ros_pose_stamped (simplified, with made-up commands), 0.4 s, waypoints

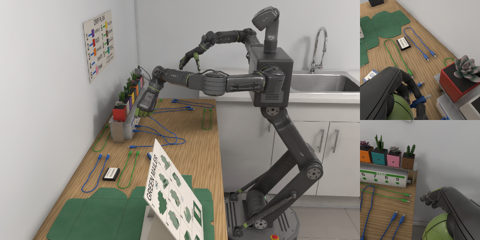R 430 -299 198, 11 41 -91, 96 -27 0, 96, tips 15 -12 123, 21 106 124, 4 106 125, -13 107 122, -28 104 102. L 651 270 127, 40 -25 -88, -17 -97 20, 2, tips 18 -34 106, 19 -58 108, 6 -45 62, -10 -43 56, -22 -41 51. Base. Camera 357 1709 764, 6 -91 -41, -100 -6 -1
right_pose: {position: {x: 0.4303, y: -0.2992, z: 0.1983}, orientation: {x: -0.777, y: -0.590, z: -0.173, w: 0.132}}
right_gripper: {position: 0.0960}
right_thumb: {thumb_x: 0.0149, thumb_y: -0.0121, thumb_z: 0.1230}
right_index: {index_x: 0.0211, index_y: 0.1057, index_z: 0.1242}
right_middle: {middle_x: 0.0039, middle_y: 0.1063, middle_z: 0.1253}
right_ring: {ring_x: -0.0125, ring_y: 0.1067, ring_z: 0.1216}
right_little: {little_x: -0.0281, little_y: 0.1044, little_z: 0.1022}
left_pose: {position: {x: 0.6508, y: 0.2696, z: 0.1269}, orientation: {x: 0.968, y: -0.062, z: 0.211, w: 0.116}}
left_gripper: {position: 0.0021}
left_thumb: {thumb_x: 0.0176, thumb_y: -0.0341, thumb_z: 0.1060}
left_index: {index_x: 0.0190, index_y: -0.0576, index_z: 0.1077}
left_middle: {middle_x: 0.0064, middle_y: -0.0448, middle_z: 0.0621}
left_ring: {ring_x: -0.0098, ring_y: -0.0427, ring_z: 0.0558}
left_little: {little_x: -0.0218, little_y: -0.0414, little_z: 0.0511}
base: {forward: 0.0000, left: 0.0000, turn_left: 0.000}

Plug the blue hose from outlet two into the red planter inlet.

right_pose: {position: {x: 0.4298, y: -0.2990, z: 0.1986}, orientation: {x: -0.777, y: -0.590, z: -0.173, w: 0.132}}
right_thumb: {thumb_x: 0.0149, thumb_y: -0.0120, thumb_z: 0.1231}
right_index: {index_x: 0.0211, index_y: 0.1056, index_z: 0.1242}
left_pose: {position: {x: 0.6585, y: 0.2688, z: 0.1267}, orientation: {x: 0.971, y: -0.053, z: 0.204, w: 0.113}}
left_gripper: {position: 0.0000}
left_thumb: {thumb_x: 0.0185, thumb_y: -0.0374, thumb_z: 0.1048}
left_index: {index_x: 0.0196, index_y: -0.0535, index_z: 0.1057}
left_middle: {middle_x: 0.0063, middle_y: -0.0449, middle_z: 0.0620}
left_ring: {ring_x: -0.0099, ring_y: -0.0429, ring_z: 0.0555}
left_little: {little_x: -0.0214, little_y: -0.0415, little_z: 0.0512}
